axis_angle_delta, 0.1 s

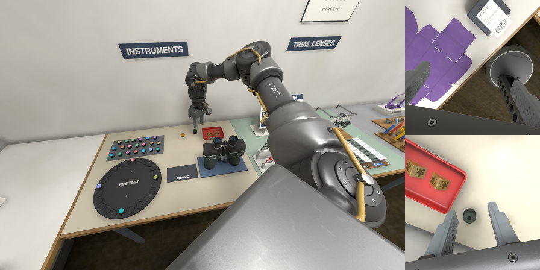R 594 -412 967, -1 1 -100, -20 98 1, 42. L 372 528 1269, 0 0 -100, 0 -100 0, 110. Base. Head -39 44. Camera 115 -52 1464, 56 -45 -70, -63 -78 0

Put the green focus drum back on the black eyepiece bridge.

right position: 3.6 -0.4 -3.5; rotation: -0.01 -0.01 1.00 24.3
left position: 0.0 0.0 0.0
